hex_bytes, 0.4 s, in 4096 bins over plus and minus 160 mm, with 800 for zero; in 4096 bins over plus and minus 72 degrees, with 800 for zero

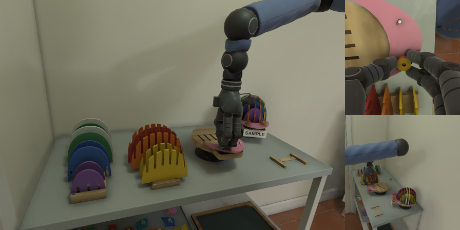R 186 299 638, 0 100 0, 16 0 -99, 13, tips 0 -19 177, 15 16 178, -15 17 178. Camera 1216, 2 32 95, 100 -5 0

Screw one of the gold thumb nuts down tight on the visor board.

8DC8A37D5797807709D6A8007B67FF80084980280086C802
